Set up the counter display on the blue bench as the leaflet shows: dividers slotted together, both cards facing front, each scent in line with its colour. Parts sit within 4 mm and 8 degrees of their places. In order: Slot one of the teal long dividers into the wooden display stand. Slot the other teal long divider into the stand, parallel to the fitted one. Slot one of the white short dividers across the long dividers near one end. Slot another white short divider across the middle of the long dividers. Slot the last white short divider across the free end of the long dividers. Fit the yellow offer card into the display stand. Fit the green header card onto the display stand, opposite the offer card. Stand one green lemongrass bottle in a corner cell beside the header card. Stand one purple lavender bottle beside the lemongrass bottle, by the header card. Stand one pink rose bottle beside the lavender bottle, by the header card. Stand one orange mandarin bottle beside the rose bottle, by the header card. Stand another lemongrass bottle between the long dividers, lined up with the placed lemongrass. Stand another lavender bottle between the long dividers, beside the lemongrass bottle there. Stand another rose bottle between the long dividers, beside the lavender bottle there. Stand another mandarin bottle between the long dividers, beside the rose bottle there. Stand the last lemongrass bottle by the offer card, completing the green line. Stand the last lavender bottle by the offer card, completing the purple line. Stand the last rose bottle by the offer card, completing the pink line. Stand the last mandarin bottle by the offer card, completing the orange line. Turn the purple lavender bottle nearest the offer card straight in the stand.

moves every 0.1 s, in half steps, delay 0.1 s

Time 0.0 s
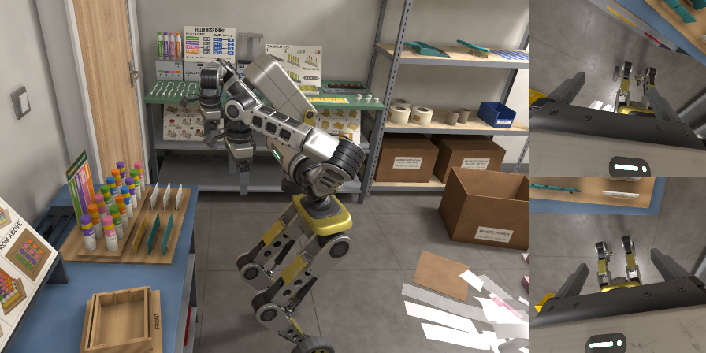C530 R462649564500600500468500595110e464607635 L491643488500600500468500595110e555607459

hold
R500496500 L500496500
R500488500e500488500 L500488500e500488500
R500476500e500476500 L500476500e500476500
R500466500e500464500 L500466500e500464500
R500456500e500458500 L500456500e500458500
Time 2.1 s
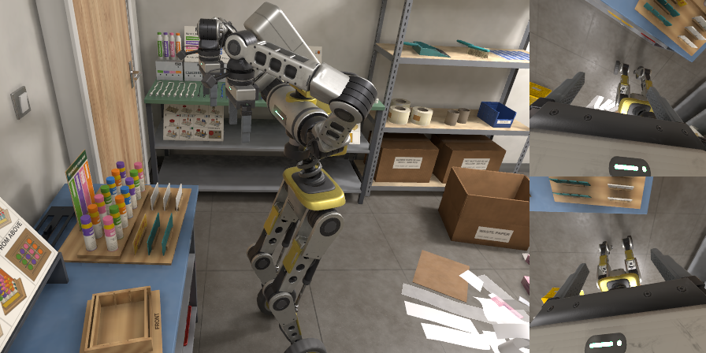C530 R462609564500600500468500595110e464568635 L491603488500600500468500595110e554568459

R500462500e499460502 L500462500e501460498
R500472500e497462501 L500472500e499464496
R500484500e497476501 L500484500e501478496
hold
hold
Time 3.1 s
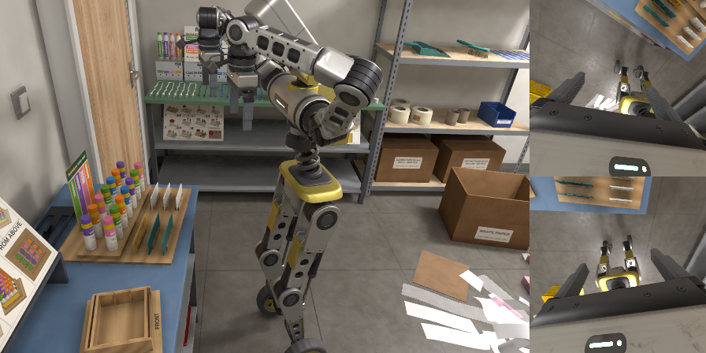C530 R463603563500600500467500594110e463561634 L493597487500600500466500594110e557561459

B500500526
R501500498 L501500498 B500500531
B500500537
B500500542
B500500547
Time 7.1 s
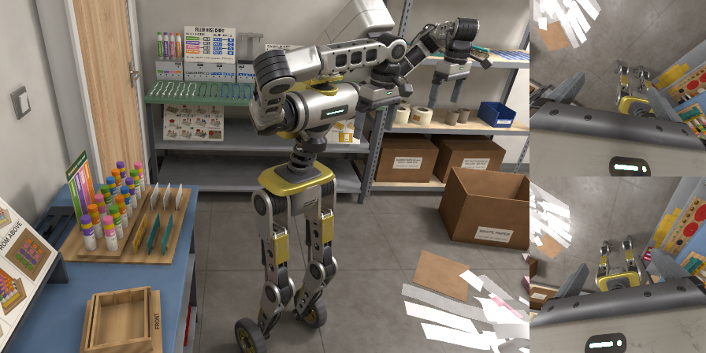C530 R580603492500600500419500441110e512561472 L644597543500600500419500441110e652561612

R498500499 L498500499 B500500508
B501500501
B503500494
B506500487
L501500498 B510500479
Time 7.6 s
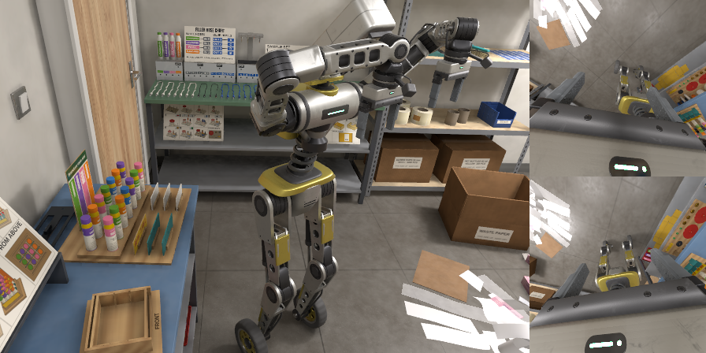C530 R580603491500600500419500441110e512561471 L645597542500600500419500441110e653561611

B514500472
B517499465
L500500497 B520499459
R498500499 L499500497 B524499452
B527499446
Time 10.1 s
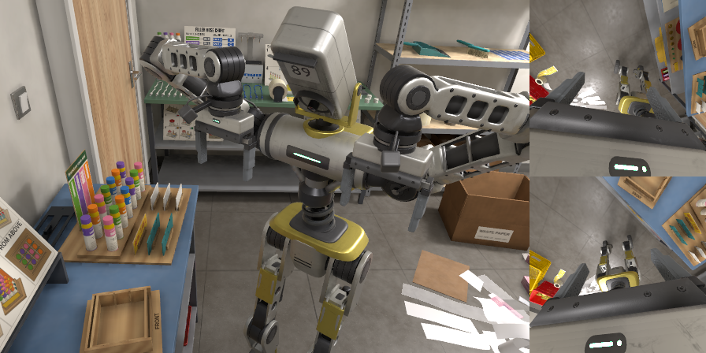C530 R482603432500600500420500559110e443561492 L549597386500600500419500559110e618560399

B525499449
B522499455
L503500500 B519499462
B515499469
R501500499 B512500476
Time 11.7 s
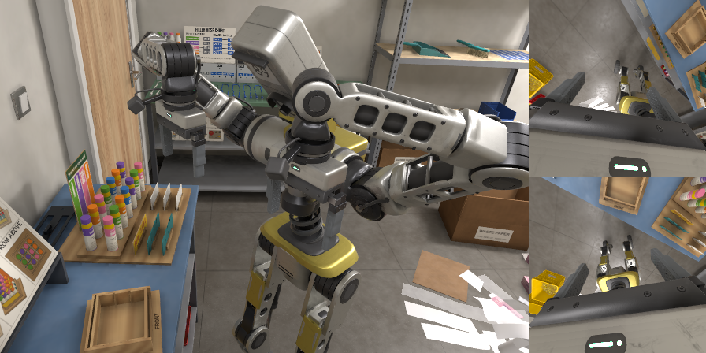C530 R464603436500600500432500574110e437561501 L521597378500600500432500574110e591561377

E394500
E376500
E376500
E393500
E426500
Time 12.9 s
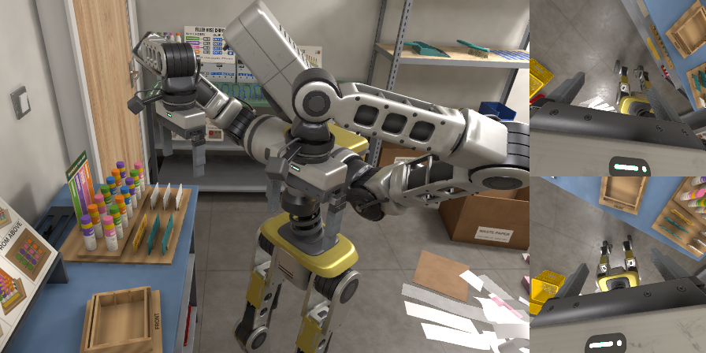C530 R464603436500600500432500574110e437561501 L521597378500600500432500574110e591561377

hold
R504502498498502496500
R512502496496504490500
R520504494496506484500
R528504491494508478500e490510508
R534502489491512470500e488512514
R542498485489516464500e486516516
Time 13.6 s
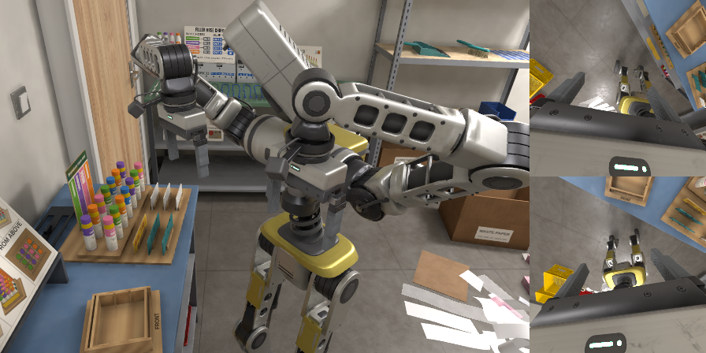C530 R469604434513599495437513577110e434563503 L521597378500600500432500574110e591561377

R548492483487520458500e482520516
R552484481487524450500e480524520
R552474477489528444500e478528522
R550464475491532438500e478530522
R543450471493538432500e479532526
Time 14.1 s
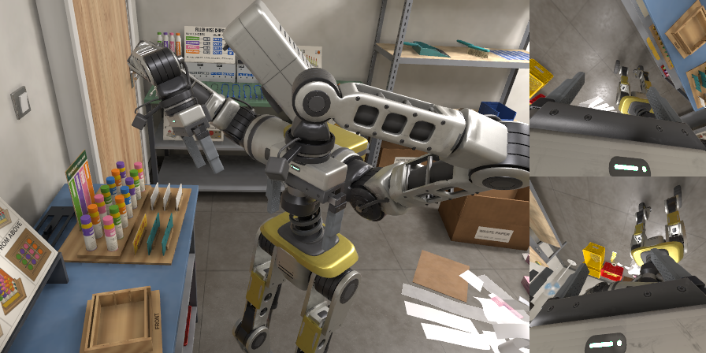C530 R482600429551583478468543585110e429570508 L521597378500600500432500574110e591561377

R533436467497542426500e479536530
R517424466500544420500e481540532
R497416462502548416500e481542536
R473414461508552410500e483544538
R445414459512554406500e485544540
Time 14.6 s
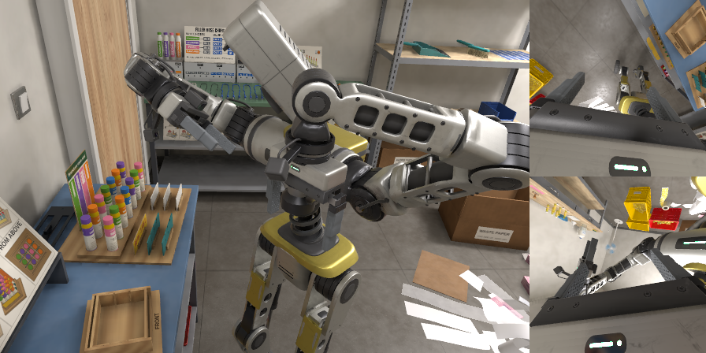C530 R486581420579533448537542583110e424580517 L521597378500600500432500574110e591561377

R417422460516556404500e489544542
R391438464520556400500e491544544
R367460471524556397500
R350488479526558395500
R340518489528558395500
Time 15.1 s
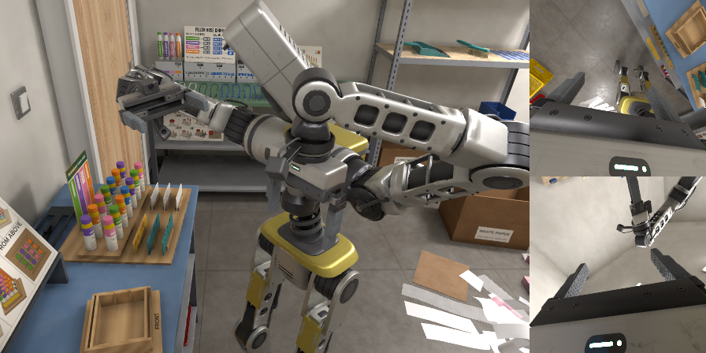C530 R459565411548484414580468550110e423591529 L521597378500600500432500574110e591560377

R334550503530556395500
R338582519532556395500
R351612537534558397500e513536550
R367634555536558401500e515538548
R389652572538556407500
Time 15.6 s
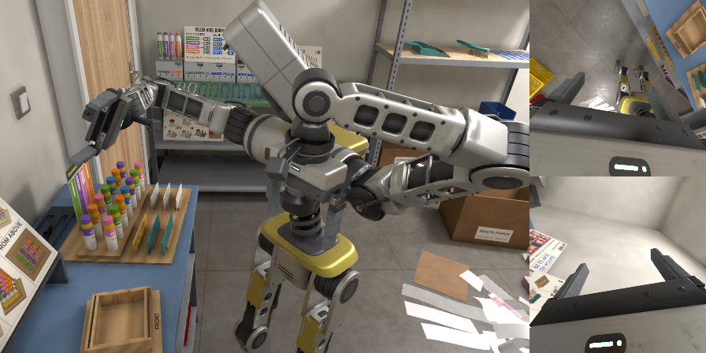C530 R418585416482497402525403499110e425602542 L521597378500600500432500574110e591561377

R414664588538556413500
R438666601540556419500
R462662613542554425500
R486652620543550431500
R506638624543548437500
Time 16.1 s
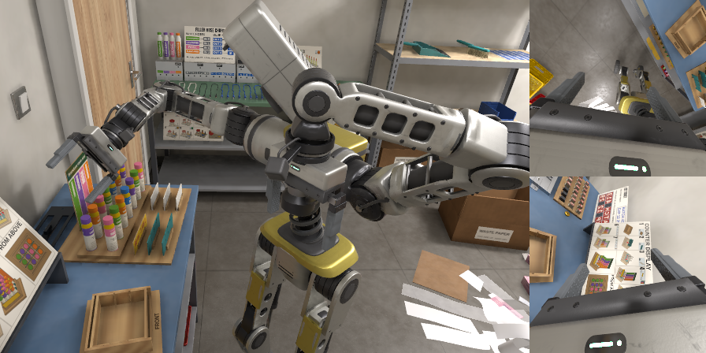C530 R400627442457554428444421474110e432607554 L521597378500600500432500574110e591561377

R524620624541544443500
R538602619541540449500
R546584613539536453500
R550568605537530457500
R550552593533526463500
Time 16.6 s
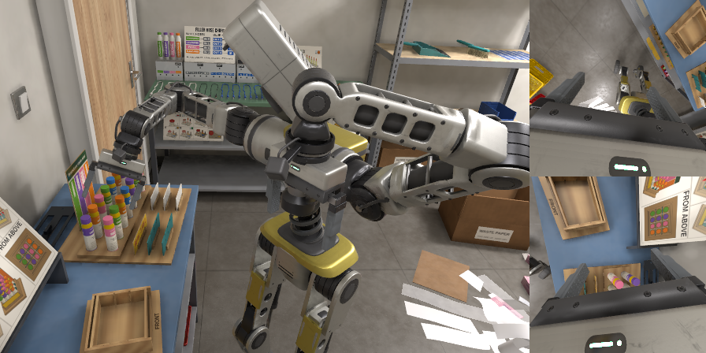C530 R409656473474591469407468483110e439610562 L521597378500600500432500574110e591561377

R550538581529522469500
R545526569525518473500
R539518559522514478500
R531512545518512484500
R523508532514508488500
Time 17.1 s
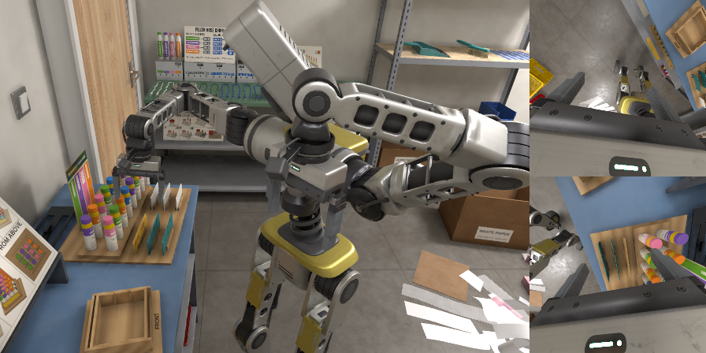C530 R422664493496600494400495495110e443610566 L521597378500600500432500574110e591561377

R512504518510504494500
R504502508504502498500
R502502502
hold
hold
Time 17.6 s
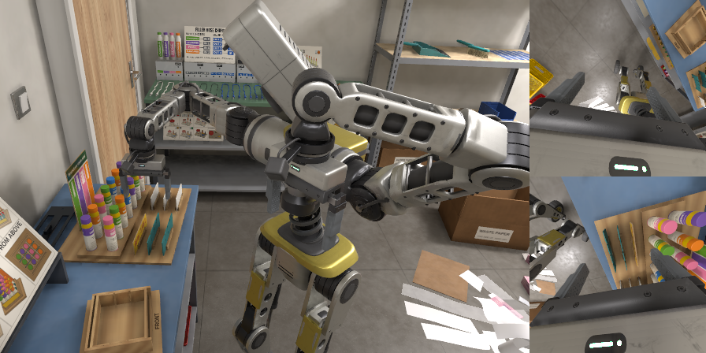C530 R424665496500600500400500499110e443610566 L521597378500600500432500574110e591561377

R502510504500500500460
R506522510500500500460
R514542520500500500460
R521558530500500500460
R523568534500500500460
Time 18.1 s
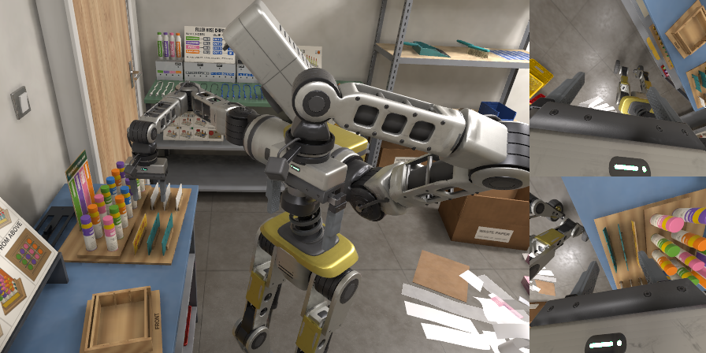C530 R426671499500600500400500499054e447610569 L521597378500600500432500574110e591561377

R523572534500500500485
R525570534
R523564532
R516548524
R510532516
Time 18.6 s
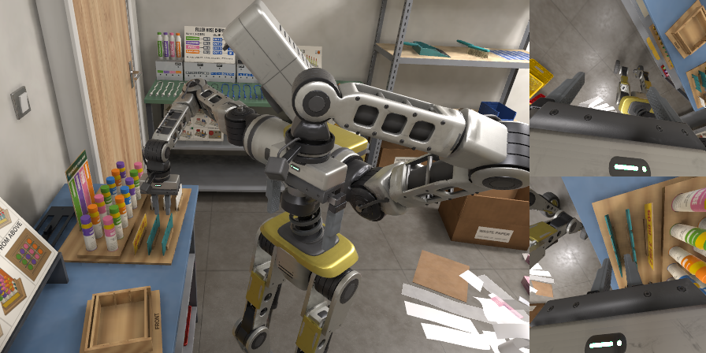C530 R432689508500600500400500498024e452609572 L521597378500600500432500574110e591561377

R504514508
hold
R500500500500500498500
hold
hold
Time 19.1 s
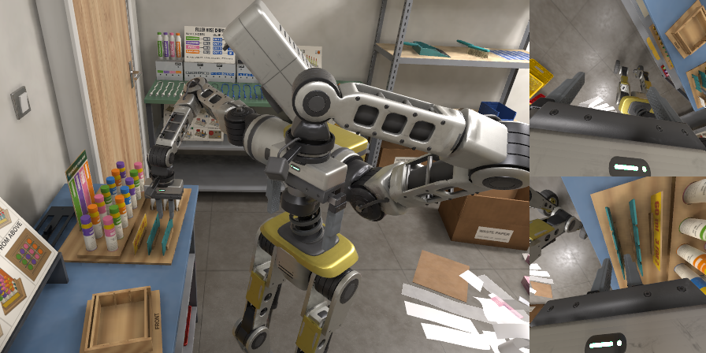C530 R433692509501600500400501499024e452609573 L521597378500600500432500574110e591561377

R500508500
R500518498
R500532498
R500542496500500502500
R500546498
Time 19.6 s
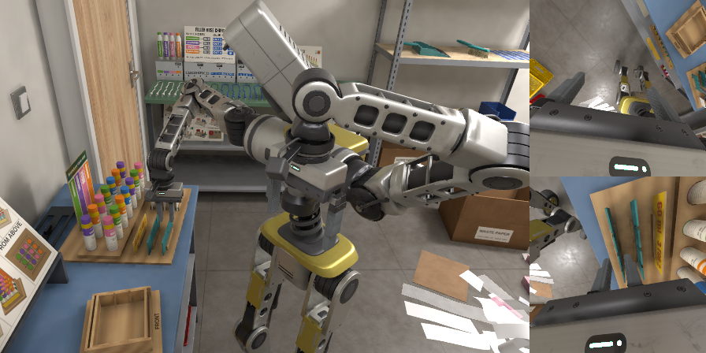C530 R433697509500600500400500498024e449609570 L521597378500600500432500574110e591561377

R500542498
R500532500
R500522500
R500510500
hold
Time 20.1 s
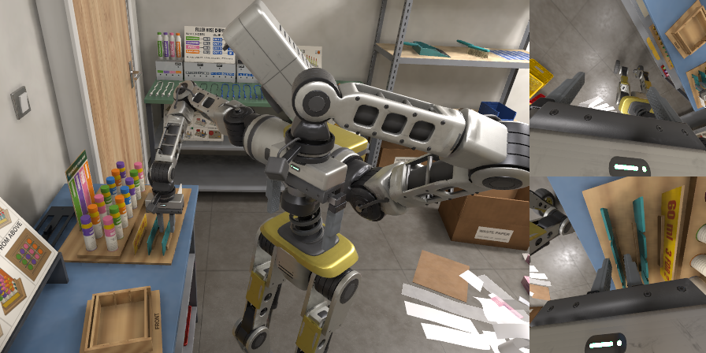C530 R433706509500600500400500498024e445611567 L521597378500600500432500574110e591561377

R500500500
R500500500500500500477
hold
hold
hold
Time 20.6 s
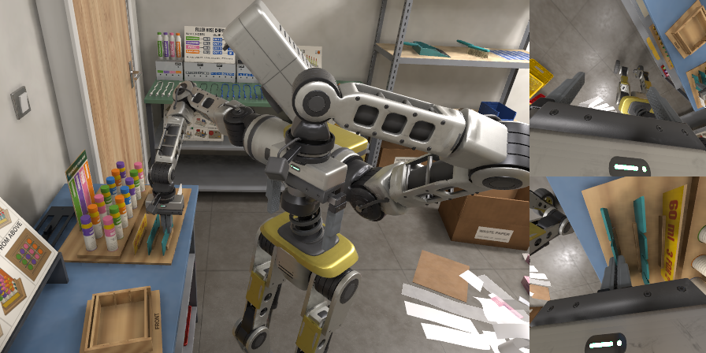C530 R433706509500600500400500498002e445611567 L521597378500600500432500574110e591561377

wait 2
R500486500
R500472500
R502456500
R502446500
R504442494
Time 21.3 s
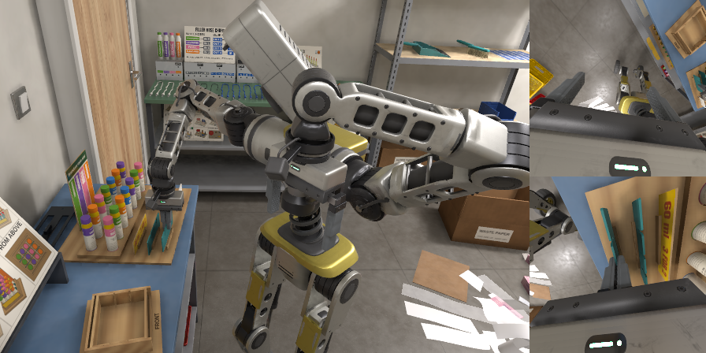C530 R434699509500600500400500498002e449609570 L521597378500600500432500574110e591561377

R504448484
R491458456500498500500
R475470428
R464480409502494498500
R460488399500490500500
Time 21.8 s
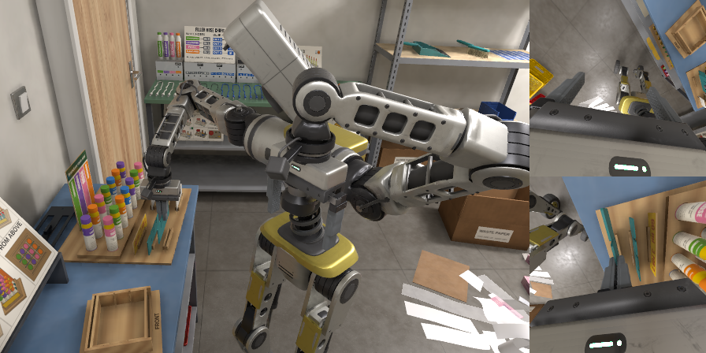C530 R431688498500600500400500497002e440611563 L521597378500600500432500574110e591561377

R464492393500488500500e420516404
R468494391500488500500e430508399
R474494389500488502500e440504395
R482494388498490500500
R488494388498490500500
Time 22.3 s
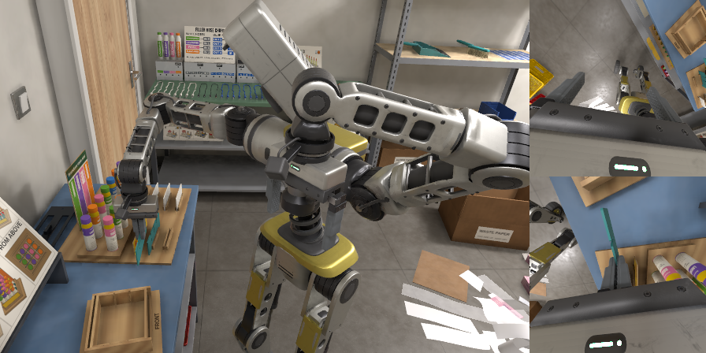C530 R422686469500600501401500486002e422614536 L521597378500600500432500574110e591561377

R490494388498490500500
R492496388500490502500
R494496388500490500500
R496496388498490500500
R496500392498492500500
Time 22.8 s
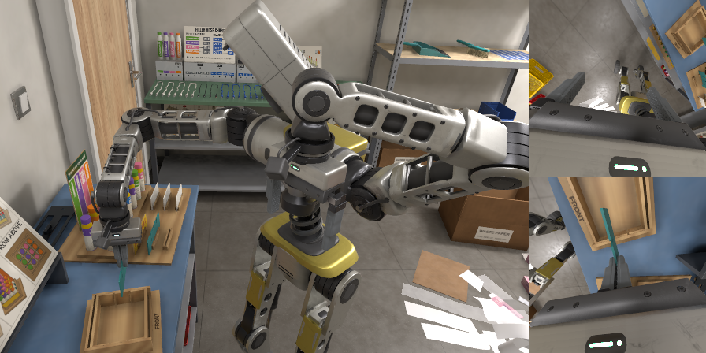C530 R419684439501600501403501477002e418616507 L521597378500600500432500574110e591561377

R496510404e512504404
R496522420500498502500
R497526450
R498526480
R498518496
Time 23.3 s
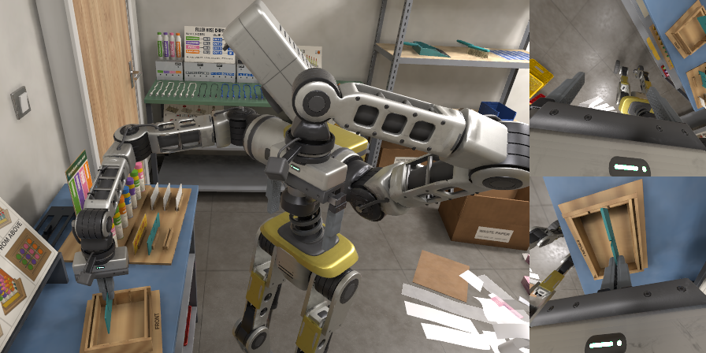C530 R419689419500600501403500474002e421619489 L521597378500600500432500574110e591561377

R500512500
R500508500
R498508502
R498508502
R500506500
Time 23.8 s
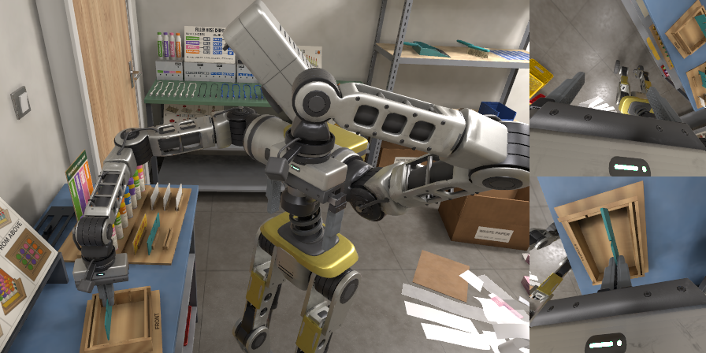C530 R418692419500600501403500474002e421620489 L521597378500600500432500574110e591561377

R500504500
hold
hold
hold
R502506500
R504512502
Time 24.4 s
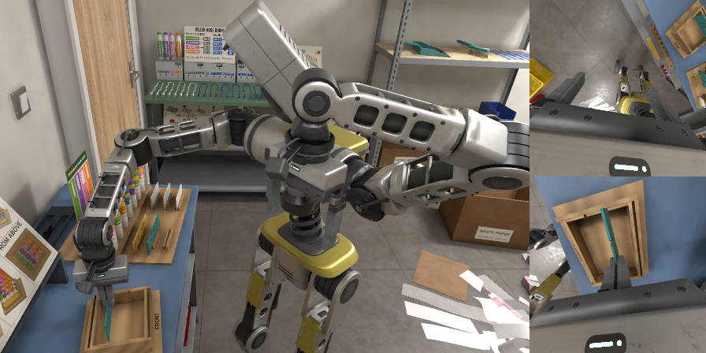C530 R418692419500600501403500474002e421621488 L521597378500600500432500574110e591561377

R502512502
R500508500
R498504498
R498502498
R498502500
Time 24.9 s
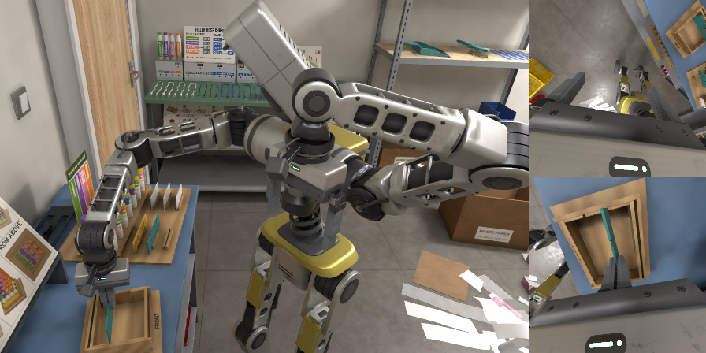C530 R418695419500600501403500474002e422622488 L521597378500600500432500574110e591561377

R500504500
hold
hold
R502500500
hold
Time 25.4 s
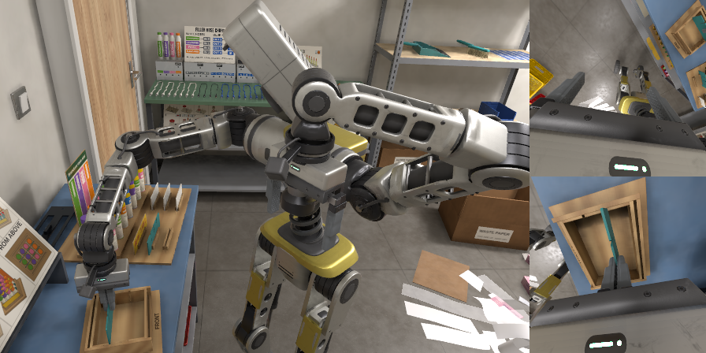C530 R418695419500600501403500474002e422622488 L521597378500600500432500574110e591561377

hold
R500506500
R500512500
R500522500
R500530500
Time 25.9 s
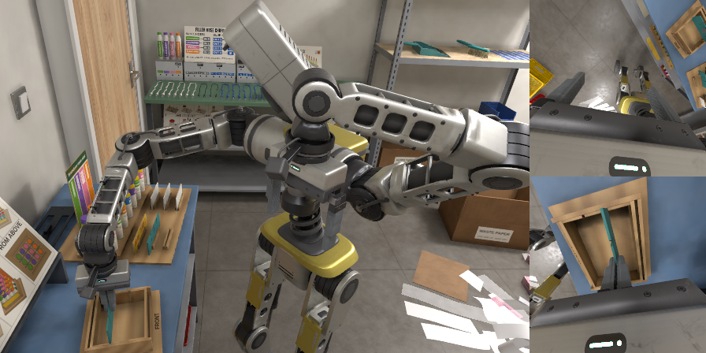C530 R419697419500600501403500474002e422624488 L521597378500600500432500574110e591561377

R500534500
R500528500
R500520500
R500514500500500500514
hold
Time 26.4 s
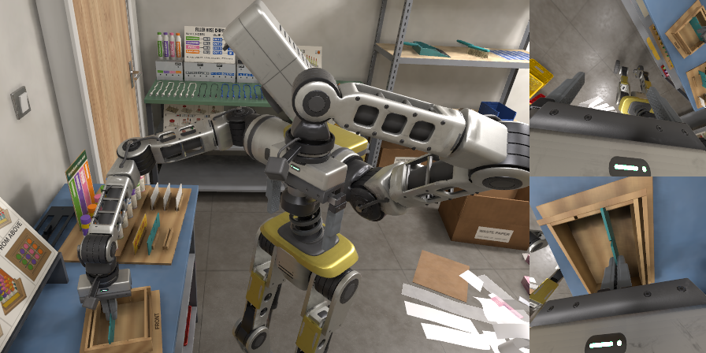C530 R419704419500600501403500474003e423627487 L521597378500600500432500574110e591561377

hold
hold
hold
hold
R500486500
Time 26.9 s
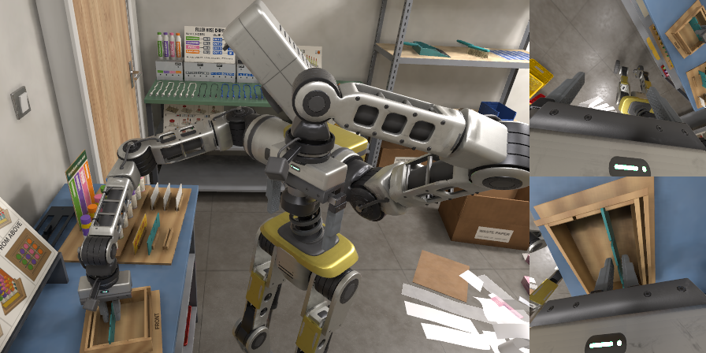C530 R419705419500600501403500474016e423627487 L521597378500600500432500574110e591561377

R500472502500500500507
R498454508e490472516
R498446518e487468526
R501456546e481468552
R501474574500502500500
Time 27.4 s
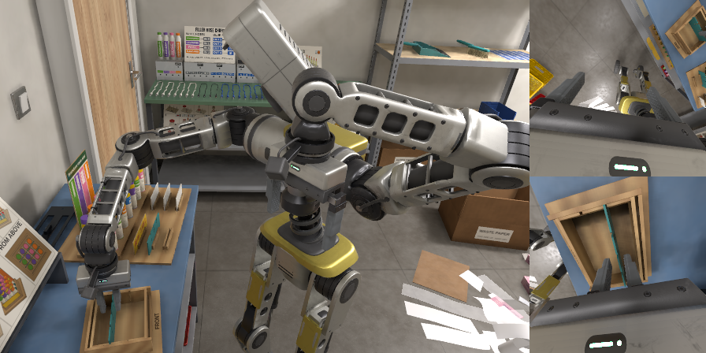C530 R419695422500600500403500474023e420621493 L521597378500600500432500574110e591561377

R502484594500504500500
R502488604500506498500
R502492610500506498500
R502494610500506500500
R502494610502506500500
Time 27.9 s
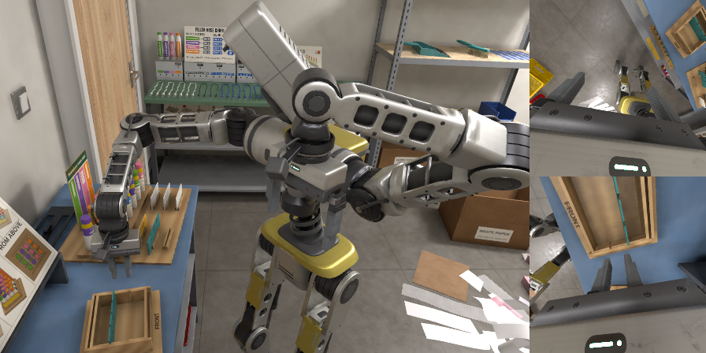C530 R419691448500600500402500478023e419618521 L521597378500600500432500574110e591561377

R502492610502508498500
R502494610500508498500
R502494610500508500500
R504496610502508500500
R504498608502510500500
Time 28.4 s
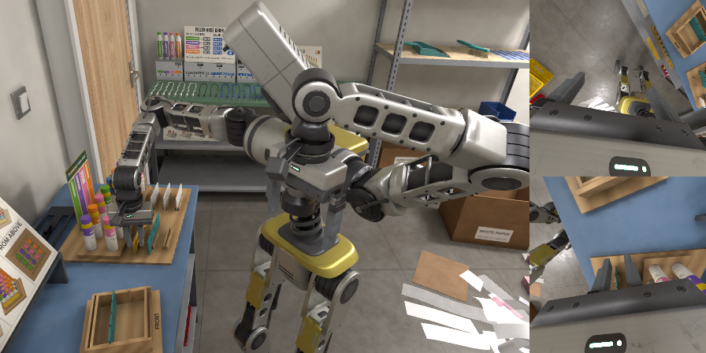C530 R420689477500600500401500485023e429615549 L521597378500600500432500574110e591561377

R504504608500512500500
R506510606500512500500
R508522594502510500500
R506534576502508500500
R503538548500506500500
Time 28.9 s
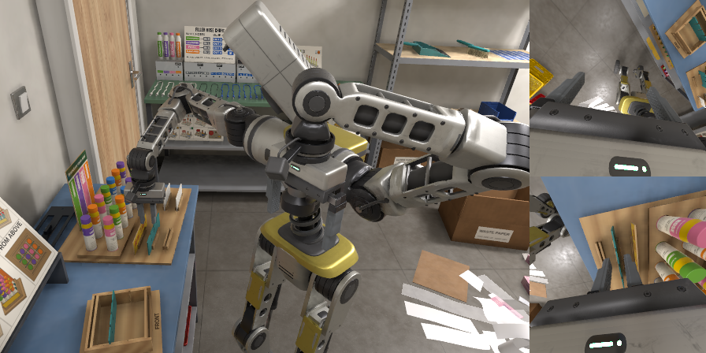C530 R422692504500600500400500495023e446610568 L521597378500600500432500574110e591561377

R500532522500504500500
R500518506
hold
R500502500
hold
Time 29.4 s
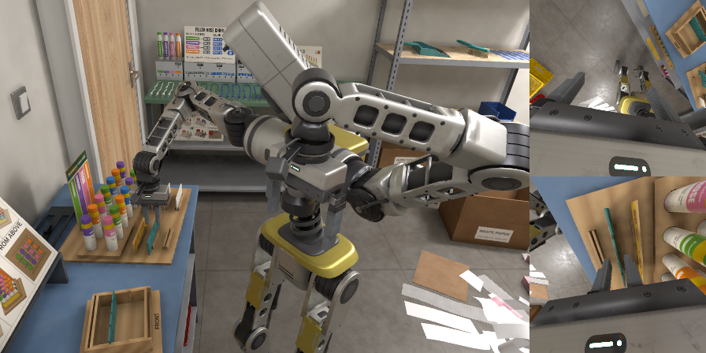C530 R422698509500600500400500497023e446610568 L521597378500600500432500574110e591561377

hold
R500506500
R500516498500502500500
R500528498
R500534500
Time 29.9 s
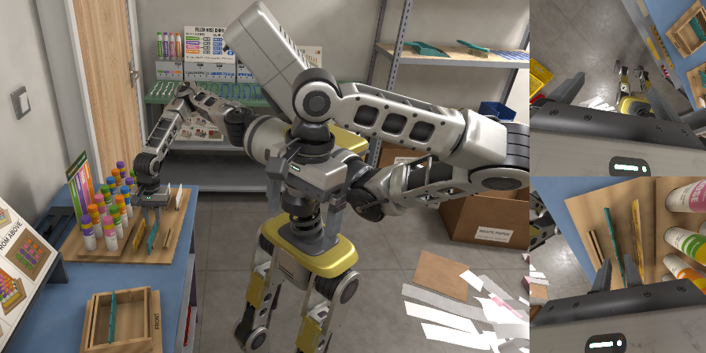C530 R422700509500600500400500498023e445611567 L521597378500600500432500574110e591561377

R500530500
R500522500
R500512500
hold
R500500500
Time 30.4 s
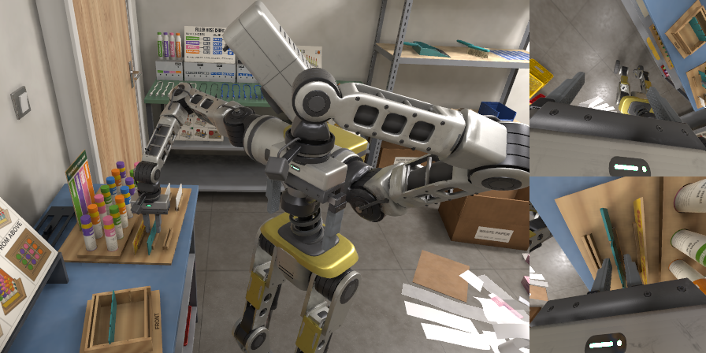C530 R422706509500600500400500498023e443612565 L521597378500600500432500574110e591561377

R500498500500500500477
hold
hold
hold
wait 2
R500488500
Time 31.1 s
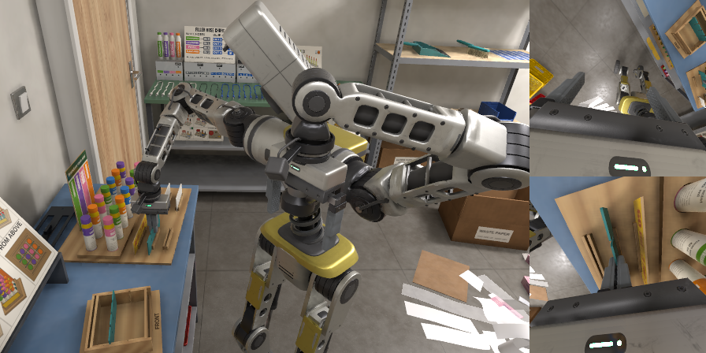C530 R422706509500600500400500498002e443612565 L521597378500600500432500574110e591561377

R500474500
R500458500
R502448498
R506442494
R510444486
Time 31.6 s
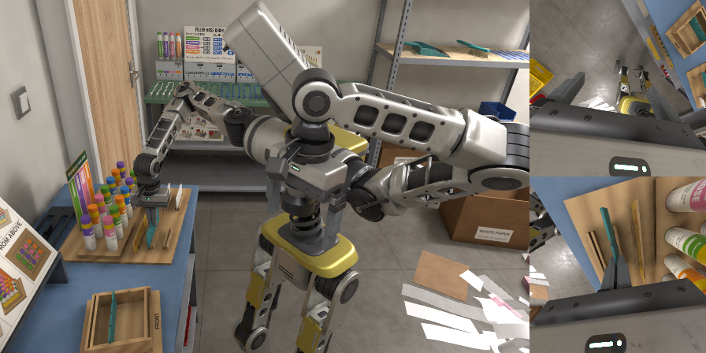C530 R422696508500600500400500498002e447610569 L521597378500600500432500574110e591561377

R505456458500498500500
R497468428
R492480404500494498500
R490488394500490498500e422516420
R494492390500488500500e426512407
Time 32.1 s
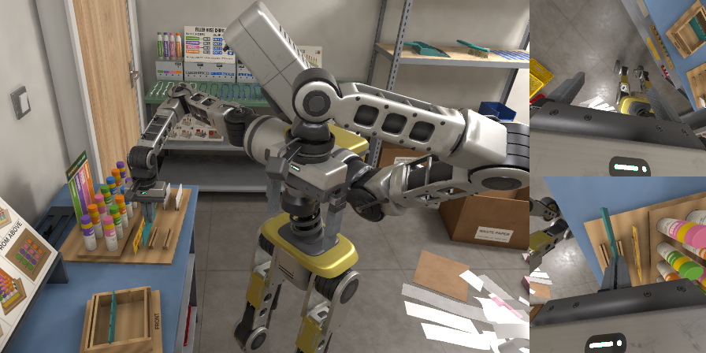C530 R422687492501600500400501495002e435613557 L521597378500600500432500574110e591561377

R498494390498488502500e436506405
R506496392498488500500
R508496392500490500500
R510496392500490500500
R512496390500490500500
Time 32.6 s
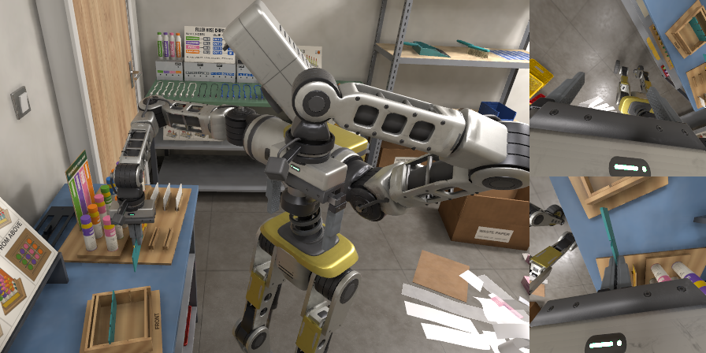C530 R423686463500600501401500485002e421615530 L521597378500600500432500574110e591561377

R514498392498490500500
R516498392498490500500e490504392
R516500394498490500500e498502392
R514502398500492500500
R512514412
